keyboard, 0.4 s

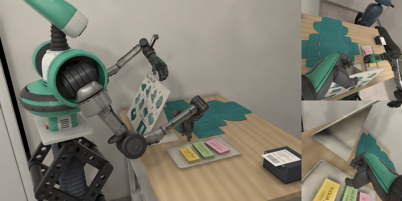R 139 574 1042, 0 100 0, -28 0 96, 41, tips 15 18 124, 21 75 126, 4 74 125, -12 75 122, -27 76 109. L 29 332 1294, -11 54 -84, -83 -51 -22, 40, tips 15 -19 124, 21 -74 125, 4 -75 125, -12 -75 122, -27 -77 109. Base. Camera 624, -2 35 94, 100 5 0

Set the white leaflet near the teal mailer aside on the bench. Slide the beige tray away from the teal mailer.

R> f1 x21 thumb 0 5 0 index 0 -7 0 middle 0 -7 0 ring 0 -6 0 little 0 -7 0 L> f1 s1
